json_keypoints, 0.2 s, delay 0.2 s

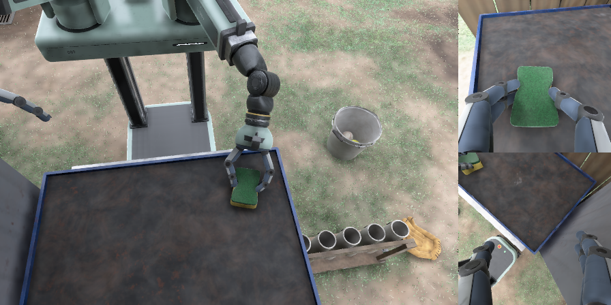R 558 -219 219, 34 27 -90, 70 -72 5, 126, tips 0 -75 146, 12 74 147, -12 74 147. L 628 249 32, 71 -23 -67, -31 -95 0, 46, tips 0 31 146, 12 -31 146, -12 -33 147. Camera 926 133 706, -50 11 -86, 15 99 4
{"right": {"points": [518.0, -250.9, 327.8, 507.5, -166.6, 215.9, 609.2, -271.2, 223.0], "thumb": [0.0, -74.9, 145.6], "index": [11.5, 73.6, 146.7], "middle": [-11.5, 73.6, 146.7]}, "left": {"points": [543.8, 276.6, 112.3, 618.2, 217.6, 31.8, 638.8, 280.2, 32.0], "thumb": [0.0, 31.0, 146.2], "index": [11.5, -31.3, 146.5], "middle": [-11.5, -32.8, 146.7]}}

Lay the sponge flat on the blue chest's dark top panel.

{"right": {"points": [518.0, -251.1, 327.7, 507.5, -166.8, 215.8, 609.3, -271.4, 222.9]}, "left": {"points": [542.9, 277.9, 109.9, 619.4, 226.1, 29.2, 635.5, 274.7, 29.4], "thumb": [0.0, 26.5, 145.6], "index": [11.5, -29.3, 146.2], "middle": [-11.5, -29.5, 146.2]}}
